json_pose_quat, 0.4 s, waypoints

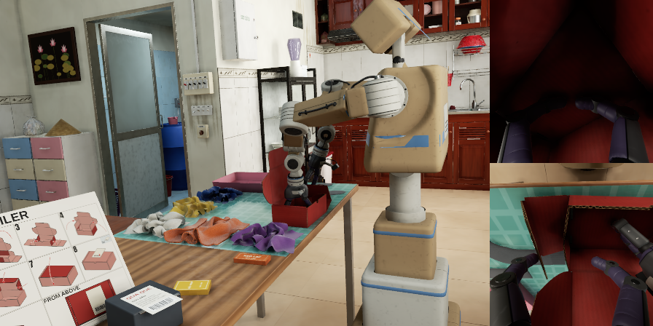R 387 -124 896, 37 -2 -93, 4 100 0, 82, tips 0 -59 143, 0 39 140. L 391 -9 799, 5 -16 -99, 70 71 -8, 11, tips 0 13 126, 0 -14 129. Base. Camera -186 1484 1287, 46 -87 -16, -89 -46 -7
{"right": {"position": [0.387, -0.124, 0.896], "rotation": [0.187, 0.020, 0.982, -0.004], "gripper": 0.082, "thumb": [0.000, -0.059, 0.143], "index": [0.000, 0.039, 0.140]}, "left": {"position": [0.391, -0.009, 0.799], "rotation": [0.054, 0.375, 0.923, -0.063], "gripper": 0.011, "thumb": [0.000, 0.013, 0.126], "index": [0.000, -0.014, 0.129]}, "base": [0.000, 0.000, 0.000]}

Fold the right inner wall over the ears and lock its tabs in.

{"right": {"position": [0.361, -0.164, 0.944], "rotation": [0.049, 0.019, 0.986, 0.158], "gripper": 0.067, "thumb": [0.000, -0.042, 0.140], "index": [0.000, 0.040, 0.141]}, "left": {"position": [0.390, -0.009, 0.795], "rotation": [0.053, 0.374, 0.924, -0.063], "gripper": 0.014, "thumb": [0.000, 0.016, 0.130], "index": [0.000, -0.014, 0.130]}}
